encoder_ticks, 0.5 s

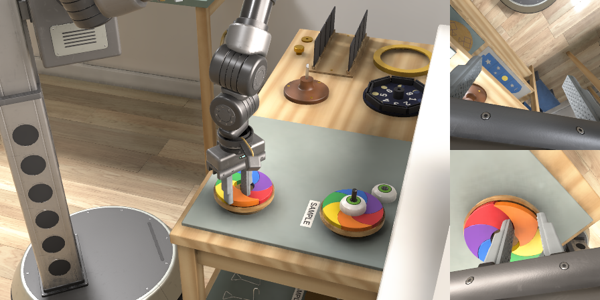R joints 111 23 127 126 42 -7 25, 277 -531 62, 0 0 -100, -96 -27 0, 33. L joints 122 7 -88 135 -70 26 -137, 313 50 287, 0 0 -100, 0 100 0, 110. Torso joints 693. Base. Camera -48 -1485 879, 25 78 -57, 95 -32 -3
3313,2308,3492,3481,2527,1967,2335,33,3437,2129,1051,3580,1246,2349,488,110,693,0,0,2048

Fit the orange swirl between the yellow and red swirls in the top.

3307,2310,3496,3477,2526,1963,2336,25,3437,2129,1051,3580,1246,2349,488,110,693,0,0,2048
